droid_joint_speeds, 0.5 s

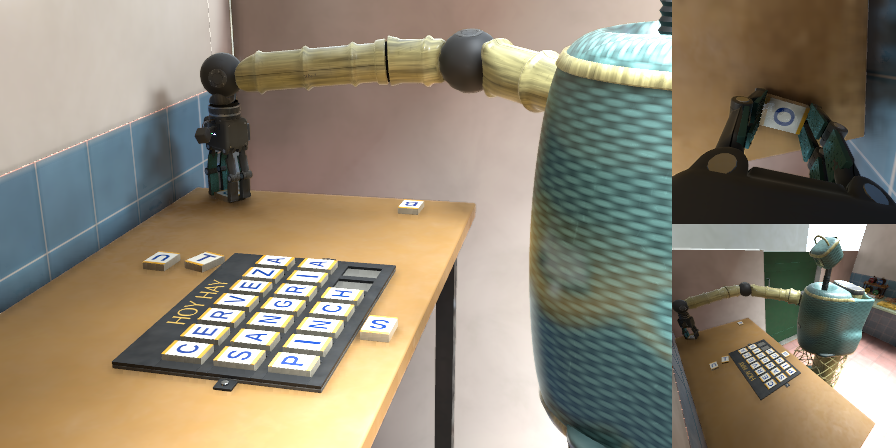R joints 97 22 78 57 100 86 -48, 984 -145 18, 1 0 -100, 99 -14 1, 54. Torso joints 544. Base. Camera -321 1038 508, 62 -72 -31, -76 -65 -3

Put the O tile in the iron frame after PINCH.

[0.07, 0.02, 0.01, 0.05, 0.03, 0.06, 0.04, 0.57, 0.000, 0.000, 0.000, 0.000]
